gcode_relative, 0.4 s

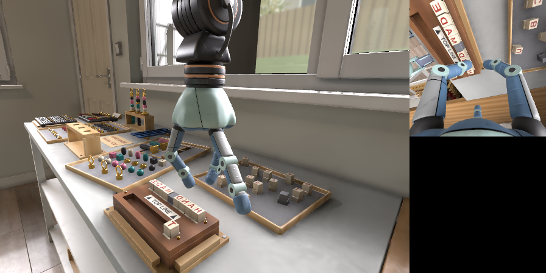R 411 -68 845, -1 -2 -100, 64 -77 0, 87, tips 0 -21 146, 18 10 147, -97 56 127. Base. Camera 183 -297 1003, 69 68 -25, 71 -71 2

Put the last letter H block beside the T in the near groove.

G91 G1 X96.3 Y35.8 Z0.9 A0.9 B-1.1 C-14.5 S86.6
